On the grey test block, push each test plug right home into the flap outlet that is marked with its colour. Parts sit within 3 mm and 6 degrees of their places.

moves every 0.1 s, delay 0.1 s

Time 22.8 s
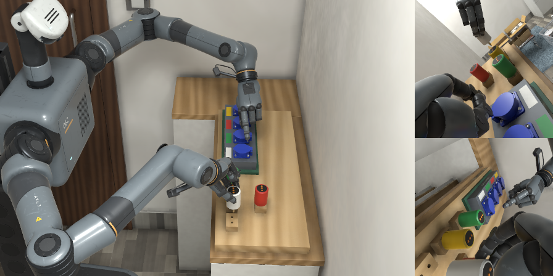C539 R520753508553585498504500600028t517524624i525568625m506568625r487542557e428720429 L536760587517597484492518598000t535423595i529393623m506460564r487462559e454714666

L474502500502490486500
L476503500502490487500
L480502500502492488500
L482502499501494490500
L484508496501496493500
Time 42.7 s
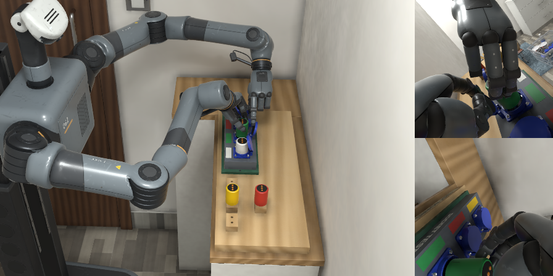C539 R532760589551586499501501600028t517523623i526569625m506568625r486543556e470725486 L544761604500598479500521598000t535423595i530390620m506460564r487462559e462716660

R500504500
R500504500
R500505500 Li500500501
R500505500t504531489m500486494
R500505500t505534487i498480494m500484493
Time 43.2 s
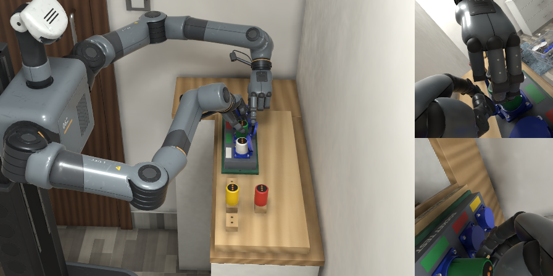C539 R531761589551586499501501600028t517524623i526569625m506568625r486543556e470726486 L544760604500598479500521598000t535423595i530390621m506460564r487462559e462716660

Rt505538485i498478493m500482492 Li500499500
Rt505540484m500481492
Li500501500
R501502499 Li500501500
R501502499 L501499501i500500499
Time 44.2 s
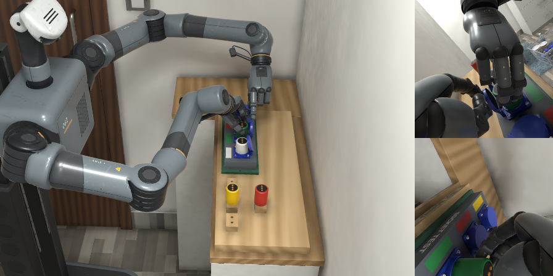C539 R531763589552586499501500600028t516524623i526569625m506567624r486543556e470727486 L544758607500598480499520598000t535423595i530390620m506460564r487462559e462715660

R502516499 L496492512505489496500
R502518499 L494492512506487495500
R501518499 L494492511506487496500
L496494509505490497500
R502517499499499502500 L499498506503494498500
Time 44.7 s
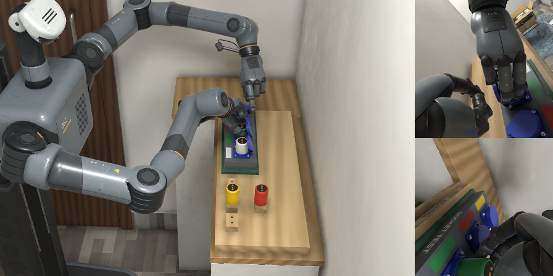C539 R531765589553585500501500600028t515524623i526569625m506568624r486543556e470729486 L540753614511599491480511597000t535423595i529390620m506460564r487462559e451707667

R502513499 L501501503
R502507499 L502501501501499500500
R502502500 L503501501
R501499500
R501498500
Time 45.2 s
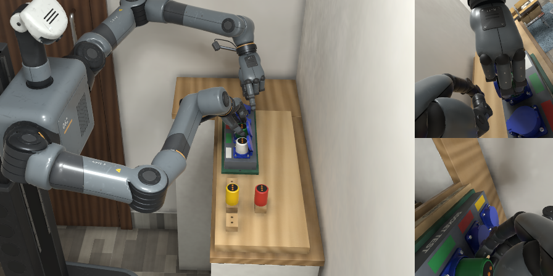C539 R531764589551586499501500600028t516524623i526569625m506567625r486543556e470728486 L540752615512599494476508597000t535423595i529390620m506460564r487462559e447705669

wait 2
Rt503531489i499483495m500485494
Rt501511498i500494499m500495499
Rt500499500i500501500m500501500
Rt500499500i500501500m500501500
Rt500499500i500502500m500502500
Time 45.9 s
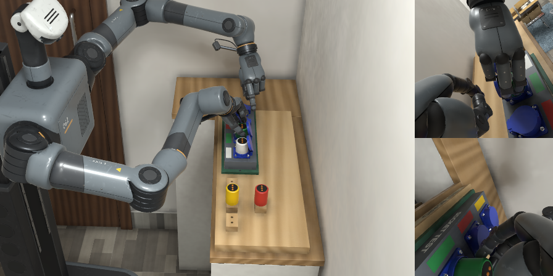C539 R531764589551586499500501600032t517522624i526571625m506569625r486543556e470727486 L540752615512599494476508597000t535423595i529390620m506460564r487462559e447705669

Rt500499500i500502500m500502500
Rt500495500i500505500m500505500r500499502
Rt499494499m500506499r500499505
Rt500497500r500499506
Rr500499505
R499499499t500499500i500502499m500503500r500499505
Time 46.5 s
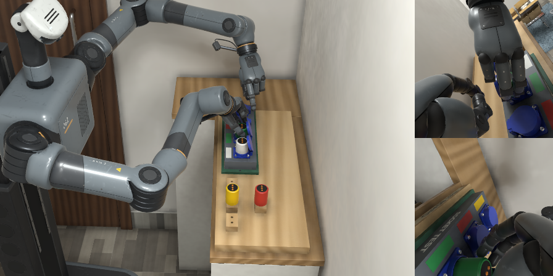C539 R532764589551586499500500600043t517516623i526576625m506575624r487542560e470727486 L540753615512599494476508597000t535423595i529390620m506460564r487462559e447705669

R496491499t500494500i501507499m500507500r500499504
R493482499
R489475497r500500502
R488473491
R493477478
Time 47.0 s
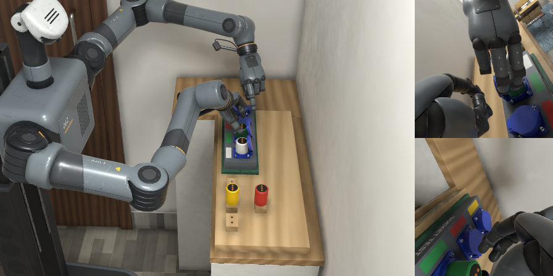C539 R529757588551586499500500600055t517511624i527583624m506582624r487540566e470725484 L541753615512599494476508597000t535423595i529390620m506460564r487462559e447705669

R499484464 L499500500
R506493454500500500500e490495464 L494502501500500497500
R510499451 L487503504500499494500
R512502451 L479505509500498491500
R511502452500499499500 L472508512501498488500
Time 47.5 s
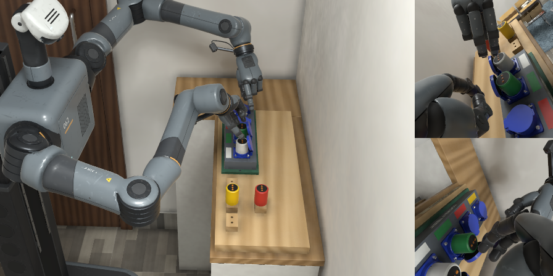C539 R530750569552586500500500600056t517510624i527583624m506583624r487541567e466722468 L538753616516598494475510596000t535423595i529390620m506460564r487462559e443702670

R511503452 L469511513501498486500
R512503451 L469514511500498485500
R513503450 L474521508500498486500
R513505452500500500500 L480526506501498488500
R511511456 L487523504501499491500
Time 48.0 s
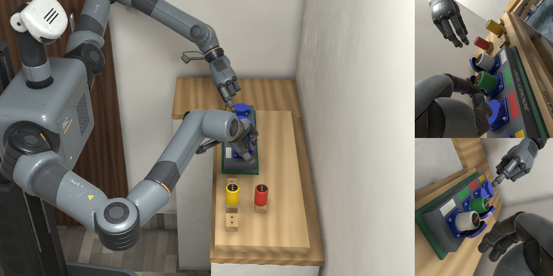C539 R536751543553585501499500600056t517510624i527583624m506583624r487541567e457723452 L524760622541591496474515595000t535423595i529390620m506460564r487462559e423685670

R509516462 L493516503501499494500
R506516472 L497509501
R504512482e493500493
R502507491
hold
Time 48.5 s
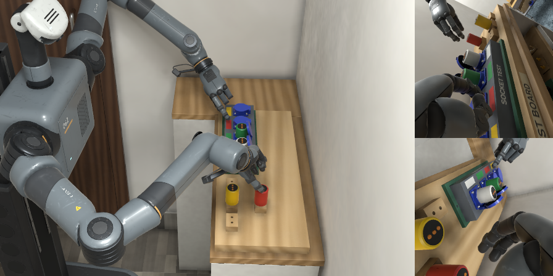C539 R540759525553585501499500600056t517510624i527583624m506583624r487541567e450725444 L521768623550587498474517595000t535423595i529390620m506460564r487462559e420684670

hold
hold
R500502500500496500500 L502506499499500500500
R501505499500492500500 L504511498
R502508498500488500500 L507509498
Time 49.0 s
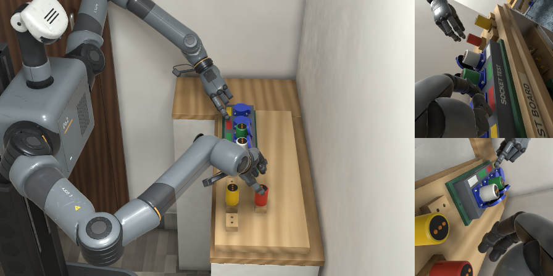C539 R540759524553585501498500600056t517510624i527583624m506583624r487541567e450724444 L521768623550587498474517595000t535423595i529390620m506460564r487462559e421684670

R502509498500487500500t500504500i500497500m500498500 L508504500
R501510499500490500500t500510500i499491500m500492500 L506500500
R501512500500495500500t500513500i499488500m500488500 L505496499
R500514500500498500500t500511500i499488500m500488500 L504494499
R500515500t500510500i499489500m500488500 L503493500
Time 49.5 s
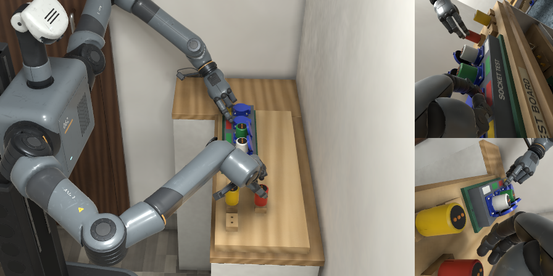C539 R541765524552585511479500598040t517519624i526575624m506575624r487541567e451727446 L524771622550587497474517595000t535423595i529391621m506460564r487462559e424687671

R501509500t500501500i500499500m500499500 L504491500500501501500
R501506499499500500500t502514497i500497499m500495498r500500498 L506490500500502502500i500499500
Rt504529490i499490497m500488495r500500497 L509490500500503504500
R500503499t505538484i499484495m500482492 L511491500499504507500
Ri499483495r500500497 L514490501499506510500i500499500
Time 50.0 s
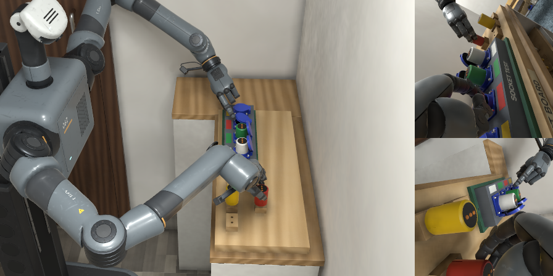C539 R541768524552584511478500598029t516524623i526569624m506570624r487541565e451729447 L526766622547588496477517596000t535423595i530390621m506460564r487462559e425688671

Rt505538484i498480494m500479491r500500497 L516489501499508512500
Rr500500497 L520489500498509513500
Rr500500497 L522492500498509514500
L522494500498509513500
R501502499t506538484r500501497 L522497500497509513500
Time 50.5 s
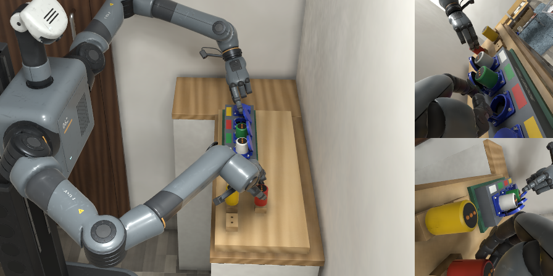C539 R541768524552584511478500598028t516525623i526569624m506570624r487541561e451729447 L534761622525596488489516598000t535423595i530389621m506460564r487462559e439700671

R500496499 L520499500496508512500i500499499
R500489500 L518501499497507511500e536517480
R500481500t506535486i499482495m500480493r500501498 L514502499498505508500i500500499
R500476500t505529490i499485496m500484494 L510501499498504505500i500501500
R499472500t505527491i499486497m500484495r500501499 L505500500499502503500
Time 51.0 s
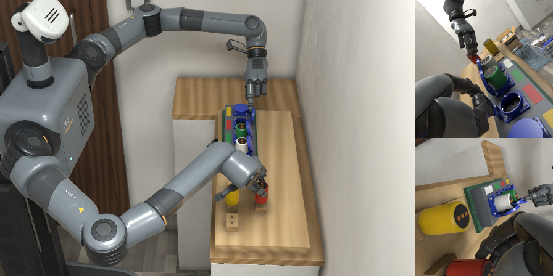C539 R541764524552585511478501598028t516525623i526569624m506570624r487542557e451727446 L543760622502598480500520598000t535423595i530389620m506460564r487462559e458712663

R499469500i499486496e502486499 Li500501501
R500473500e503486500
R500482500e502489500
R500491500e500497500
hold
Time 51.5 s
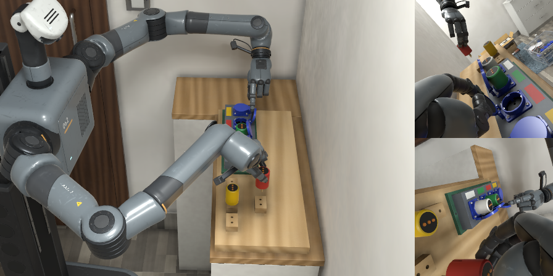C539 R541750524552585511478501598028t518524623i526569624m506569625r486543556e452721446 L544760622499598479501521598000t535423595i530390621m506460564r487462559e461714660

hold
Rt502528491m500485494
R500498500
R500488500
R499479502500501500500
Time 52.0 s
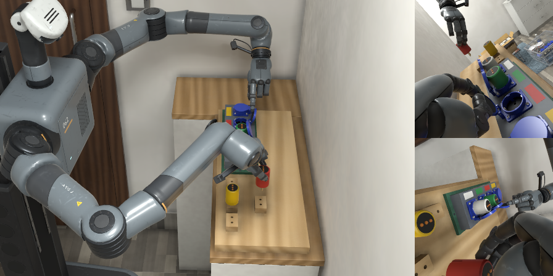C539 R541749524552585511478501598028t517524623i526569624m506569625r486543556e452721447 L545760622499598479501521598000t535423595i530390621m506460564r487462559e461713660

R495476513500505500500
R491480525500511501500
R488488536499515501500
R486496543499517501500e510487511
R485500545499518501500t503530490i499486496m500484494e513490516 Le499501500
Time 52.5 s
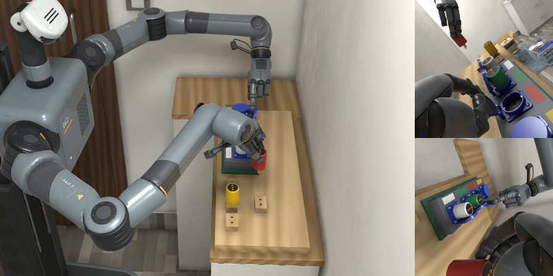C539 R538740531552585505490501599028t517524623i526569624m506569625r486543556e455716449 L545760621499598479501521598000t535423595i530390621m506460564r487462559e461713660

R484500545499517500500
R483500548500510500500t503534487i499484495m500482493
R483500550t504537485i499482495m500481492
R487500552500501500500
R492500553t503529490i499486496m500484494 Li500501500
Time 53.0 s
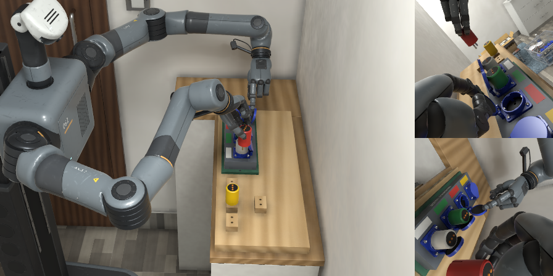C539 R529740558550586490515503599028t516524623i526569624m506569625r486543556e463713461 L545760622499598479501521598000t535423595i530390621m506460564r487462559e461714661

R497500554t503530490
R501500554t504533488i499484495m500482493
R502500553t505537485i499482494m500480491e510494548
R502501553t505539484i499481494e507493547
R503505548
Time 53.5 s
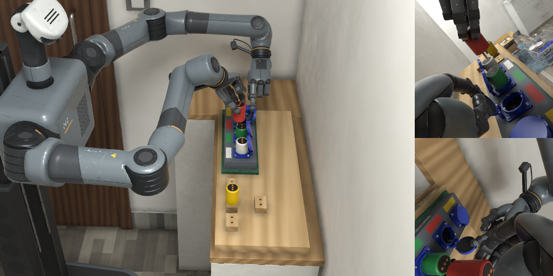C539 R527740584550586489516503599028t516524623i525569624m506569625r486543556e472711486 L545760622499598479501521598000t535423595i530390620m506460564r487462559e461714660

R504511542
R505521527 Li500501501
R506529513
R507530505
R505525502t505536486i499483495m500481492
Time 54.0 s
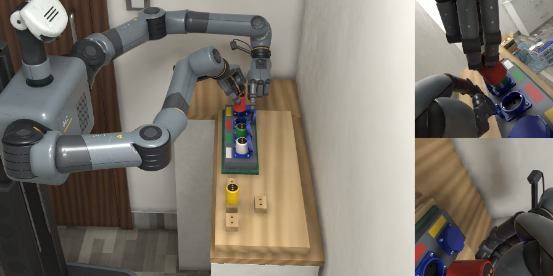C539 R529748606550586489516503599028t516525623i525568624m506569624r486543556e472713504 L545760622499598479501521598000t535423595i530389621m506460564r487462559e461713660

R503519501t505533488i499485495m500483493
R502514500t504528491i499487496m500485494
R502508499
hold
hold
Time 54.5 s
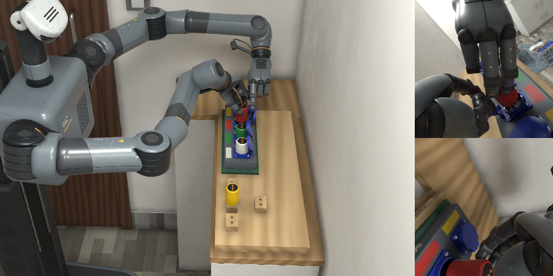C539 R531757607550586490516503599028t517524623i525569624m506569625r486543556e471718505 L545760622499598479501521598000t535423595i529390621m506460564r487462559e461713660

hold
Li500500499
R500501499501500500500
R499502499502500500500
R499503499 Li500501500
R500504500 Li500502501
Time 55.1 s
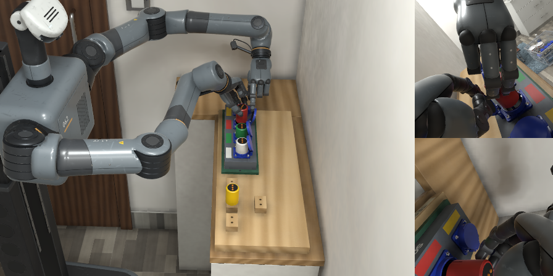C539 R531758606550586491515501599028t517524623i525569624m506569624r486543556e471719504 L545760622499598479501521598000t535423595i530390620m506460564r487462559e461713660

R500504500
R500504500 L500500500
R500505500 Li500501501
R500506500t504530490i499486496m500484494
R500508500t504534487i499484495m500483493 Li500499500
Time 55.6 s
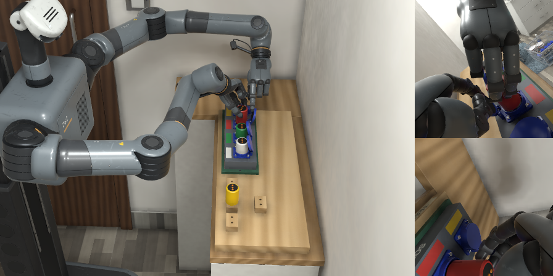C539 R531760607551586492515501599028t516524623i525568624m506569624r486543556e471720504 L544760621499598479501521598000t535423595i529391621m506460564r487462559e461713660

R501509500t505538485i499482495m500481492
R501500500t506539483i499481494m500480491
hold
Rt506539484
hold
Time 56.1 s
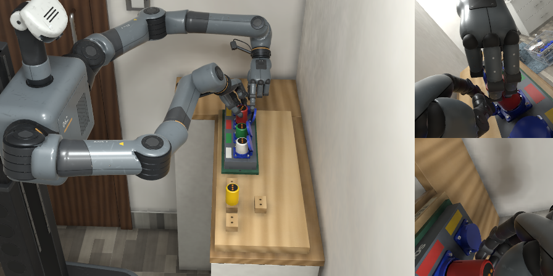C539 R531760607550586491515501599028t516524623i525568624m506569624r486543556e471720504 L545760622499598479501521598000t535423595i530390621m506460564r487462559e461713661

hold
hold
R501501500t505534487i499484495m500482493
R501501499t505529490i499487496m500485494
R500499499501499501500t505533488i499485495m500483493
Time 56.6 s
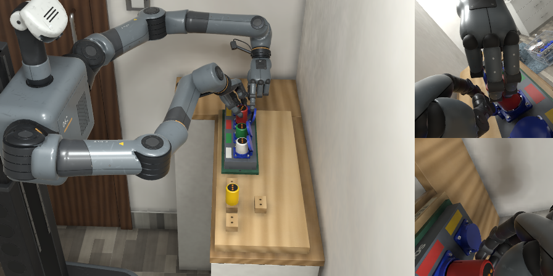C539 R531760607550586491515501599028t516524623i525568624m506569624r486543556e471720504 L544760622499598479501521598000t535423595i530390621m506460564r487462559e461713660

R500498499501499502500t506537485i499483494m500481492
R501501499t505533487i499484495m500483493
R500504499500500501500t504528491i499487497m500485495
R500506500t504529490m500485494
R500508500t504533488i499484495m500483493
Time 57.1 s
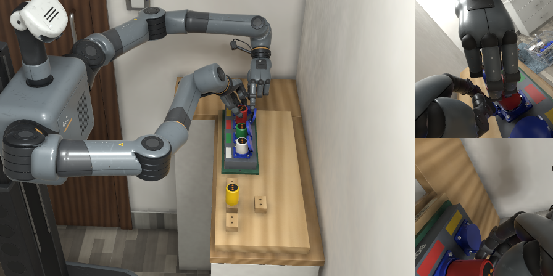C539 R531760606549587493515500599028t517524623i526569624m506569624r486543556e471720504 L544760622499598479501521598000t535423595i530390621m506460564r487462559e461713660

R501510499t505537486i499482495m500481492
R502500500t506539484i499481494m500479491 Li500500499
R502500499
hold
Li500501500
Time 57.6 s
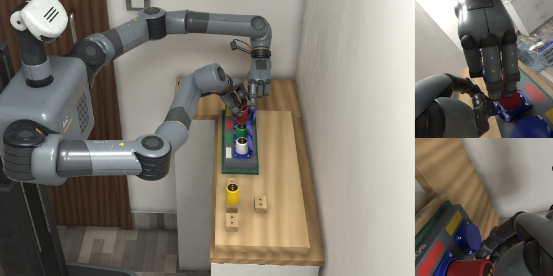C539 R531760607548587493515500599028t517525623i525569624m506569624r486543556e471720504 L545760622499598479501521598000t535423595i530390620m506460564r487462559e461713660

hold
Li500502501
hold
hold
R500499499
